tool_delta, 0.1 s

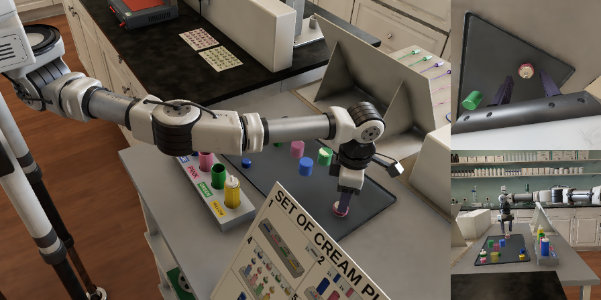R 255 736 636, -1 100 1, -27 0 -96, 54. Base. Camera 1654, -2 67 74, 100 3 0

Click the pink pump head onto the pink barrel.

R501500522 B500500500
